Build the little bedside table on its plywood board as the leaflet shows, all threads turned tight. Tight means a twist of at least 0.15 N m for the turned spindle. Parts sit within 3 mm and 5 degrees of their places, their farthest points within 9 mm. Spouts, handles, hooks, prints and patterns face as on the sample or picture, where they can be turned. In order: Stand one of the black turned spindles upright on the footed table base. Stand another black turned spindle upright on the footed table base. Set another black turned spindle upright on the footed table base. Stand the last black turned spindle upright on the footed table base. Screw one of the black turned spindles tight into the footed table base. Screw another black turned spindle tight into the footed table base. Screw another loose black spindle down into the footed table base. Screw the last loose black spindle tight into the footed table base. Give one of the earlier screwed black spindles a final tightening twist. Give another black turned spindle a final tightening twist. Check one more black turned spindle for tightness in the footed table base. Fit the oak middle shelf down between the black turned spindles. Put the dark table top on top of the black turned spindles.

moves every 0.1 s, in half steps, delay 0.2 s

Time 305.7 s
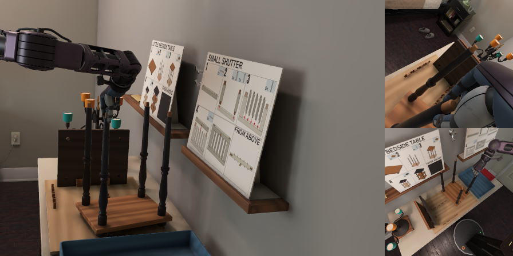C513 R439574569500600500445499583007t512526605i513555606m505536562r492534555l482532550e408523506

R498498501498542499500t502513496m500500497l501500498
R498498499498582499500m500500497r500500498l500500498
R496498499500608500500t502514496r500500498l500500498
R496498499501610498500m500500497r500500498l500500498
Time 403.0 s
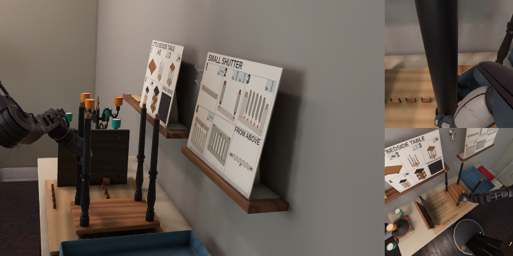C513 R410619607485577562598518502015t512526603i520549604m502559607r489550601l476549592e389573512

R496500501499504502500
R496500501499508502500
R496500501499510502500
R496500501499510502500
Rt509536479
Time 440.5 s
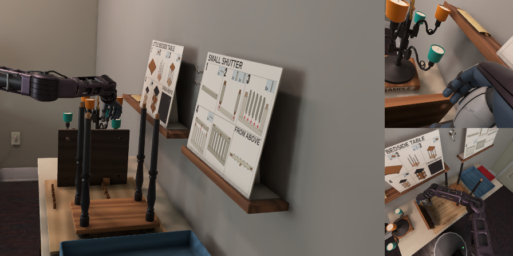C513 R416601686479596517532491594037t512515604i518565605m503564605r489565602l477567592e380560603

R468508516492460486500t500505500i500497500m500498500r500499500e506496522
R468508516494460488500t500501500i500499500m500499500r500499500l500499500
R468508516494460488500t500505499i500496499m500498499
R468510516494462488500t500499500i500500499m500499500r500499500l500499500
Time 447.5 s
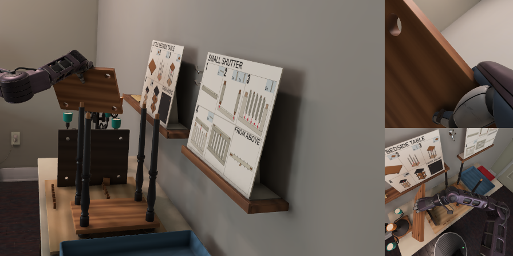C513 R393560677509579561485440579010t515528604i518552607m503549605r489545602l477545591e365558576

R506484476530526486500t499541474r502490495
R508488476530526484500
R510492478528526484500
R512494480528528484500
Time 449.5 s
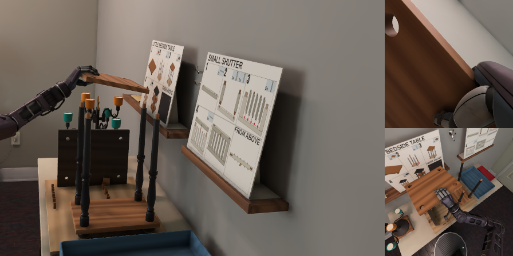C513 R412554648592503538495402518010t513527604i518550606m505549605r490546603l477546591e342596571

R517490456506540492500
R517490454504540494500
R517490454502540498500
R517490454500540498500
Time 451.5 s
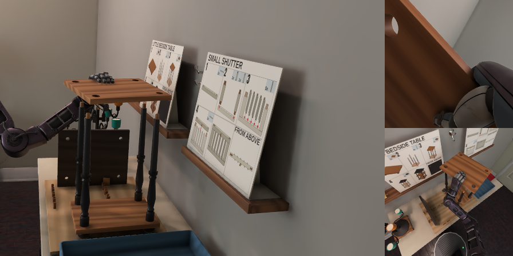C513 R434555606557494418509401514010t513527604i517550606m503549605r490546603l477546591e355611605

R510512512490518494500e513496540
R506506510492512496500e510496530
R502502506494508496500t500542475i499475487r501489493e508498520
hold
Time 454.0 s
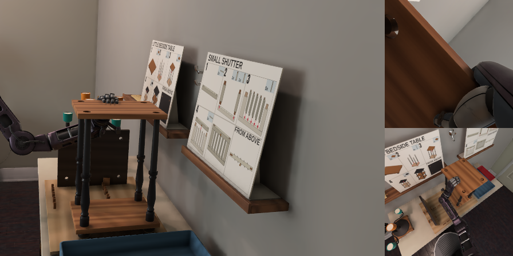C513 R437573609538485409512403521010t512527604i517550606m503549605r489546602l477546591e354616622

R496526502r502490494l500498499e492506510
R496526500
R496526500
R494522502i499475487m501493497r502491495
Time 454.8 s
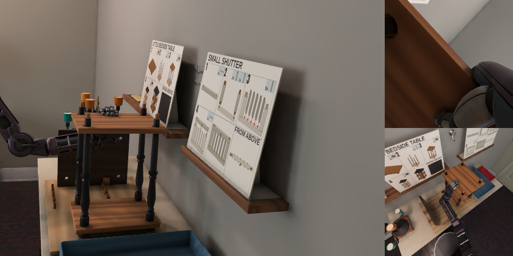C513 R437584609539485409512403521010t513526604i518550606m503549605r490546601l477546591e351618625

hold
R494496502
R494506502e498514504
R494522502e498530504
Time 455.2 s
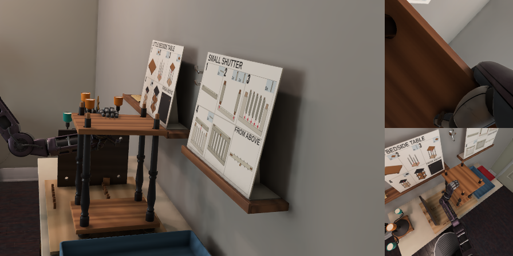C513 R437584609538486409512403521010t512526604i518550606m504549605r489547601l477546591e351618625

R496538500e500544500
R496548500e500548496
R496554500e500548496
R494550502e500548496
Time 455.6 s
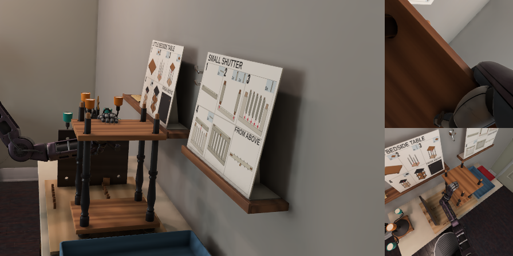C513 R437591609539486409512403521010t512526604i518550606m504549605r489546601l477546591e351623626

R494546502e500548496
R494542500r502493496l502497499e500548496
R494542500498500500500e500548496
R494542502e500548496
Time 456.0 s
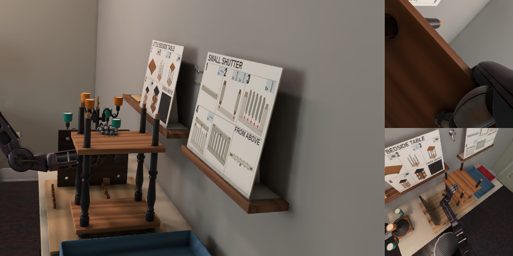C513 R437601609539485409512403521010t513527604i518551606m504549605r489546601l477545591e351633626

R494542502e500548496
R494542502r501494497e500548496
R494540502e500548496
R494534502e500546496
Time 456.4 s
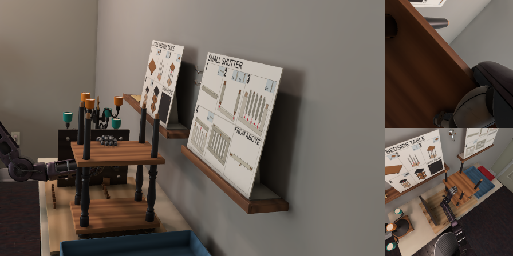C513 R437611609539486409512403520010t513527604i518551606m504549605r490547601l478545591e351642626

R494520502e500536498
Re500518498
hold
hold
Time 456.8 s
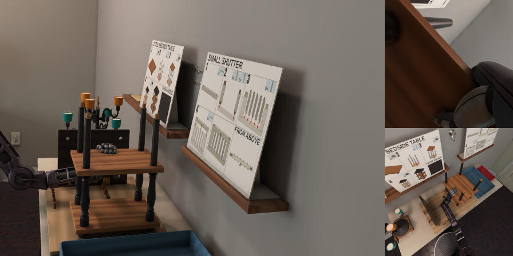C513 R437617609539486409512403520010t513527604i518551606m504549605r491547601l478545591e351651626

Rr500495498
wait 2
R496498502498500498500
R496500502498500496500
R496502502
R496502502498500496500
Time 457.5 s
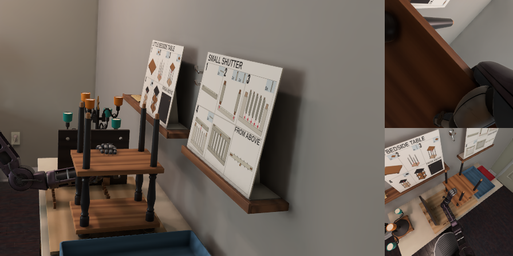C513 R437617609539486409512403520010t513527604i518551606m504549605r490547601l478545591e351652626

R496500502498500496500
hold
hold
R496496502
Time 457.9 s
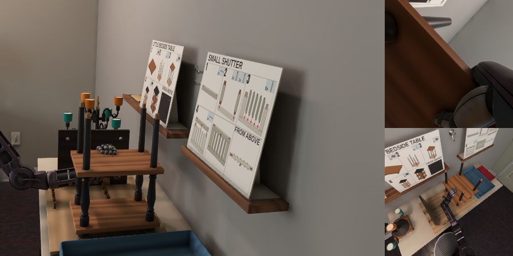C513 R437618609538485409510402520010t513527604i518551606m504549605r490547601l477546591e352651627

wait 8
R496498502500500500500t499525490i499485494m500495498r500497499l501498499
R496500502t500502500i500499500m500499500r500499500l500499500
R496502502t500498500i500502500m500502500r500502500l500502500
R496504502t499496500i499504500m500504500r500504500l500502500
Rl500502500
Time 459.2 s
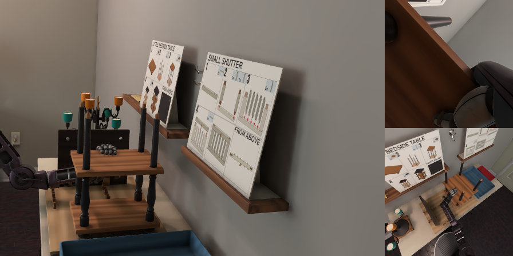C513 R437618609538486409510402519012t513526605i519551606m503550606r490548601l478547591e352651627

Rl500502500
Rt500497500i500503499m500503500r500503500l500505500
R498500502t500499500i500502499r500504500l500508500
Rt500501500l499507500
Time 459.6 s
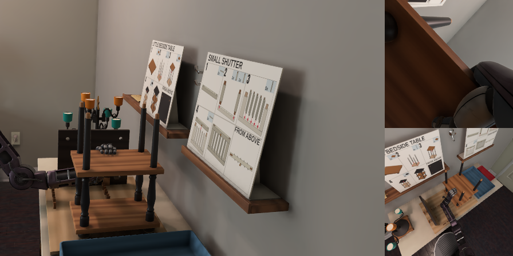C513 R437618609538486409510402520019t512522605i518555606m503553606r490552601l477549592e351651627

Ri499500499r500502501
Rt500498500i499502499m500503500r500504501l500505500
hold
Rt500498500i500503500
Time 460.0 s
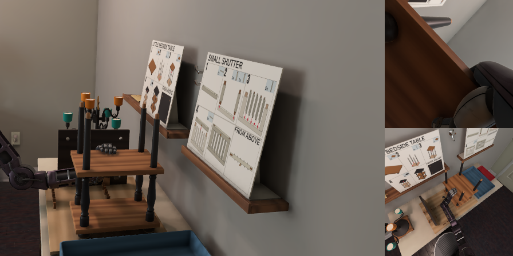C513 R437618609538486409510402519022t512522605i518557605m503556606r490555602l477557592e351651627

hold
Rt500497500i500504501m500503500r500504500l499503500
hold
Ri500503500
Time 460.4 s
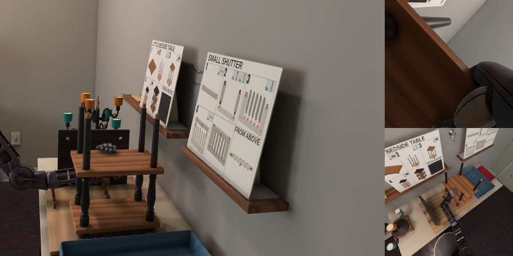C513 R437619609538486409510402520027t512520605i517560605m503559606r490559602l477561592e351651627

R498498502l500501500
R496498504500498500500t500499500m500501500
R494498510500494500500
R490498520500488500500t500498500m500502500r500502500l500502500
R484498534500480498500
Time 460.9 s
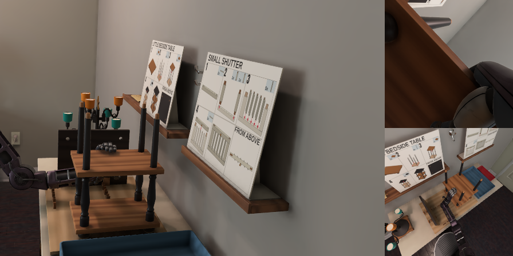C513 R437618610539486409510402520033t512517605i517564605m503561606r490562602l477564592e351651627

R475498548498474498500t500496500i500502501m500504500r500503500l500503500
R471498558498468500500
R471498560500464500500t501496500i500503500m500504500r500503500l500504500
R471498560500464500500e464518480
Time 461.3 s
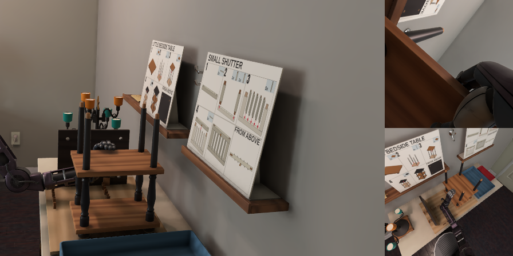C513 R435618616549485414507402521036t512515605i517564605m503564606r490564602l477566592e346654626

R475500552500468500500t500497500i500502500r500503500e474512474
R481500538500476500500l500501500
R488500524500486498500t500499500
hold
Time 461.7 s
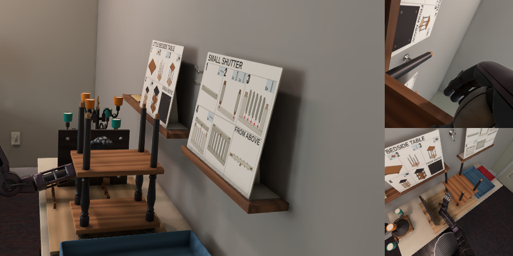C513 R430618627568486428503402522043t513512605i517567605m503567606r490567602l477570592e339658623

R496500506498498500500
hold
hold
hold
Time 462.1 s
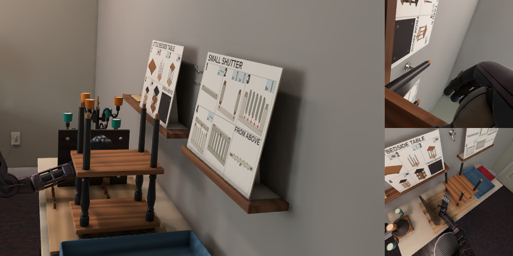C513 R429619630572485432501402522045t513511605i517568606m503568606r490569602l477570592e338659622

R500498500
hold
R504500498
hold
hold
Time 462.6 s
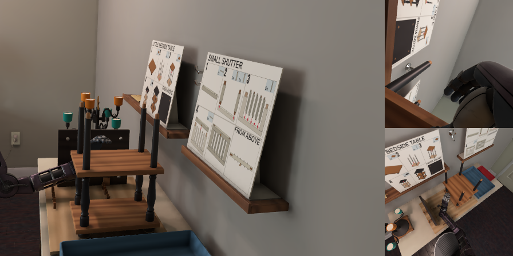C513 R429619630572485433501403522045t513511605i517568606m503568606r490569602l477570592e337659622

hold
R498498502
R498490502e502492500
R498478502e502480500
R498462502e502464500
R498452502e502456500
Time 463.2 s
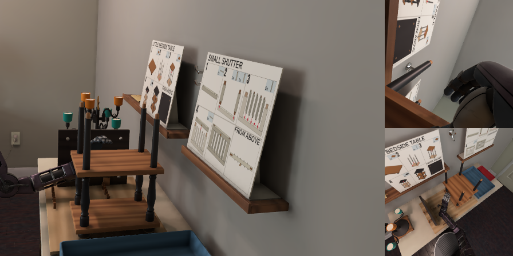C513 R430618630572485433501403522045t513511605i517568606m503568606r490569602l477570592e338659622

R498442502e502452502
R498442502e502452502
R498448502e500452500
R498454502e500452500
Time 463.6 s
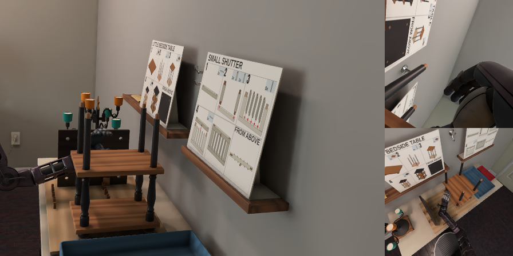C513 R430610630572485433501403522045t513511605i517568606m503568606r490569602l477570592e338651622

R498452502e500452500
R498452502e500452500
R498452502e500452500
R498452502e500452500
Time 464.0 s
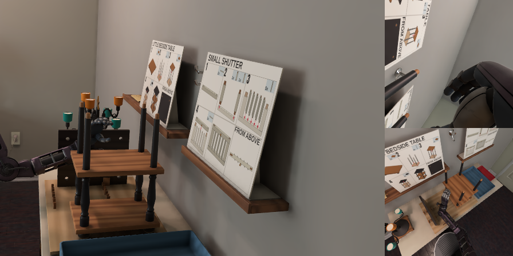C513 R430600630572485433501403522045t513511605i517568606m503568606r490569602l477570592e338641622

R498452500e502452500
R498454500e500452498
R498464502e500452498
R498478502e500468498
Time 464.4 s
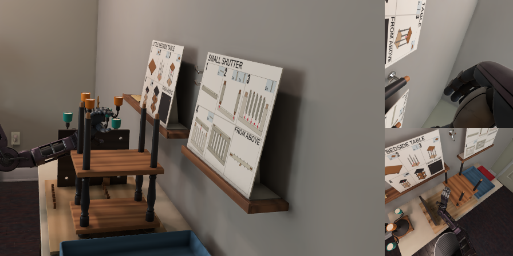C513 R430590630572485433501403522045t513511605i517568606m503568606r490569602l477570592e338632622

hold
hold
hold
hold
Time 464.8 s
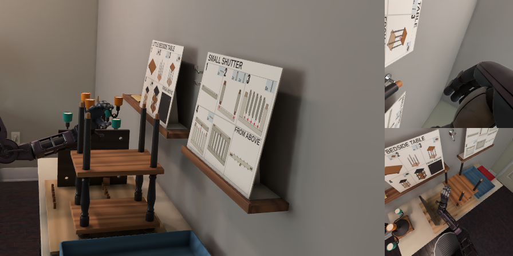C513 R430586630572485433501403522045t513511605i517568606m503568606r490569602l477570592e338626622

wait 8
R496500504
hold
hold
R498498502
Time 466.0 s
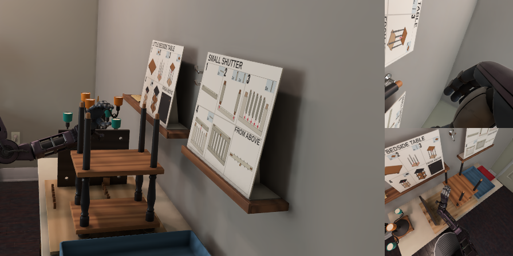C513 R430586630572485433501403522045t513511605i517568606m503568606r490569602l477570592e338626622

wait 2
R494498504500490500500
R492498506500480500500
R488498508500468502500
R486498510500462502500
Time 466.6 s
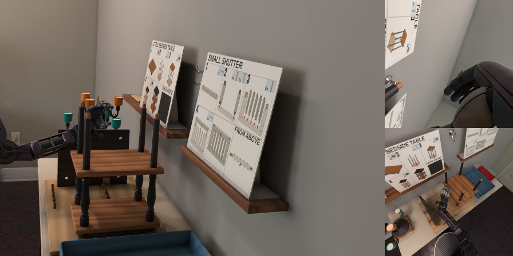C513 R429586631575485435500403522045t513511605i517568606m503568606r490569602l477570592e337626621

R484498512500458502500
R486498512500458502500
R488500510500456504500
R488500510500456504500
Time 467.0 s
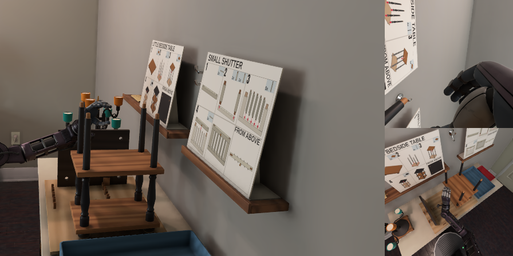C513 R427586633589487456496402522045t513511605i517568606m503568606r490569602l477570592e333627612

R488498510502458502500e497474428
R488498510502458502500
R488498510500458502500
R490498510500458502500
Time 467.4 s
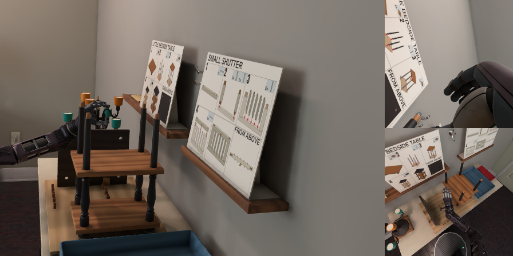C513 R425586635598489484492402519045t513511605i517568606m503568606r490569602l477570592e330624599

R490498512498458504500
R490498512498458506500
R490498514496458510500
R490500516494460512500
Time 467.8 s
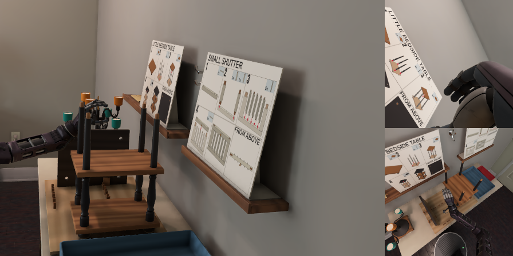C513 R423586638599491512489402517045t513511605i517568606m503568606r490569602l477570592e331616586

R490500518492462516500
R492498520490464520500
R492498522486468526500
R494498524484472528500
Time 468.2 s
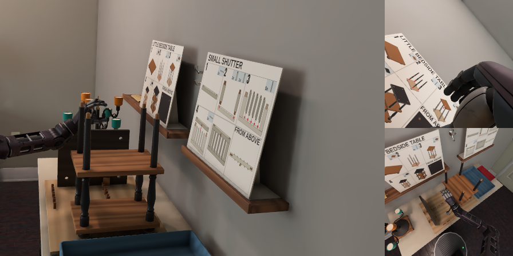C513 R421586642592501538494402519045t513511605i517568606m503568606r490569602l477570592e334606576

R494498524482476528500
R494498524482478530500e516452474
R496498524478482532500e514460482
R496498528476484532500e520458486
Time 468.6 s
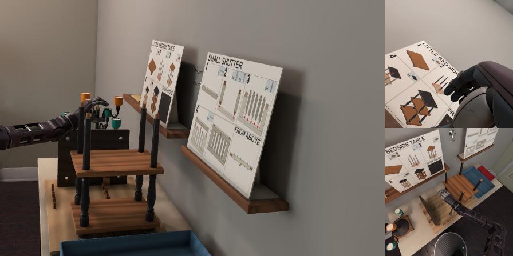C513 R420587646582523553508405529045t513511605i517568606m503568606r490569602l477570592e337597569

R492498532476482530500e532434482
R492500532474480528500e544408481
R492502528474480526500e544404487
R494504526476482522500e540416497
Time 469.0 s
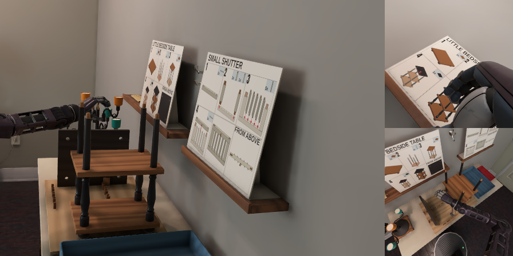C513 R419588652568547556522414546045t513511605i517568606m503568606r490569602l477570592e341587565

R494506524478482518500
R494504522480484516500
R494504520482484514500
R494504520482482512500i500499500r500499500
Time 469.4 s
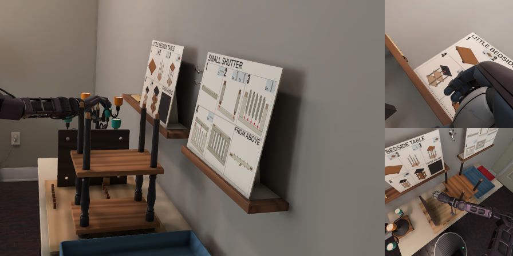C513 R417589656553565555526426562045t513511605i517568606m503568606r490569602l477570592e349571564

R492508524480480510500
R492510526476478510500t500501500l500499500
R490512526474474510500e534458526
R490514528472470510500e534468532
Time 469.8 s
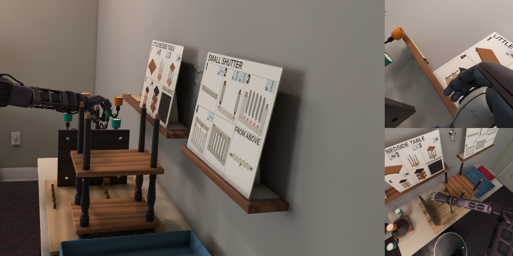C513 R416591660541575552523436574044t513511605i517567606m503568606r490568602l477570592e355560567

R488518530472468508500e536480536
R486518530472468506500i500499500m500499500e535482538
R486518530472468506500
R486516532472468506500t500501500r500499500l500499500
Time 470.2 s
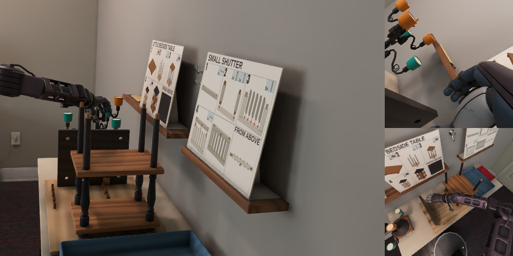C513 R413595665527586544510452587044t513511605i517567606m503568606r490568602l477569592e362553573

R486518532472468506500
R486518532474468506500i500499500
R486518532474468506500
R486518532474466506500t500501500m500499500
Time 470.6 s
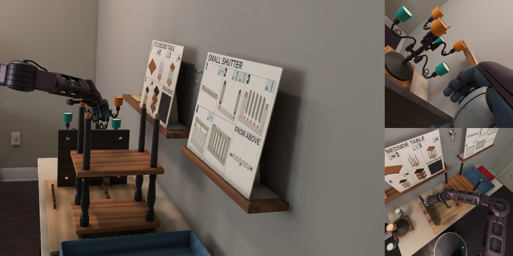C513 R411599670515594531492470595042t513512605i517567606m503567606r490567602l477569592e369550582

R486518532472466506500
R486518532474468506500r500499500
R486516530474470506500
R486516528476472506500e523488570
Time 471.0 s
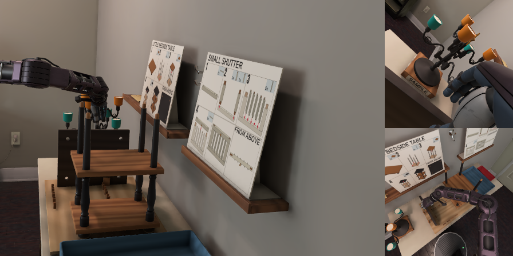C513 R408603675506599516471486595041t513513605i517566606m503566606r490567602l477569592e376548594

R488514522480476504500
R490508518488484502500
R494504508494492502500
hold
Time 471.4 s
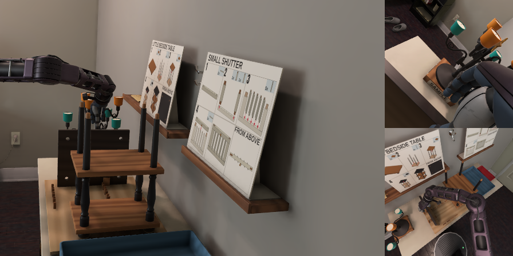C513 R406606680501600502455498589041t513513605i517566606m503566606r490566603l477569592e380547607

hold
hold
hold
R498528502t500503499i500498499m500498499r500499500l500498500
R498558502498500498500t500510499i500494499m500496499r500497500l500496500
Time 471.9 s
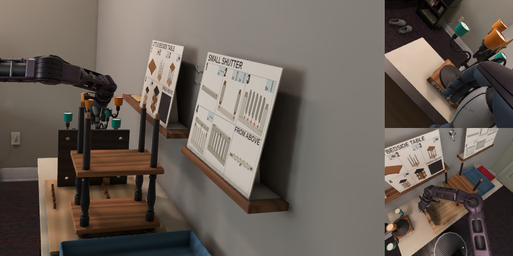C513 R406606680500600501453499588041t513513605i517566606m503566606r490566603l477569592e381547609

R498584502t500507499i500495499m500497499
R498588502t501518496i500490498m500494499r500497500l500497500e506544514
R498578502t500503500i500499500m500499500
R498556502t499494501i500503501m500500501
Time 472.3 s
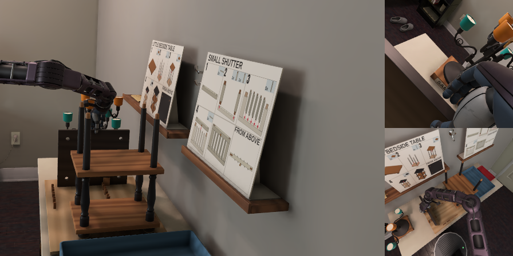C513 R406616680500600500453500588030t513519604i517561605m503563605r490564603l477565592e382552611

R496532502
hold
hold
Rt500504500i500495500m500495500r500494500l500495500
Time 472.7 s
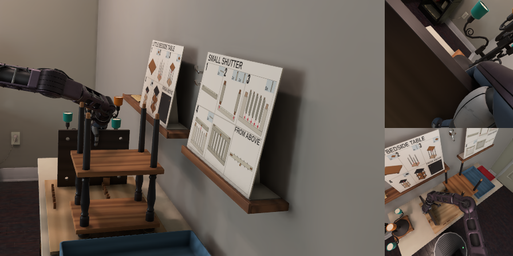C513 R406628680500600500453500588029t512519604i517561605m503562605r490562603l477564592e382559613

R498498500
Ri500495500m500495500r500494500l500495500
Rt500504500i500495500m500495500r500494500l500495500
Ri500495500m500495500r500494500l500495500
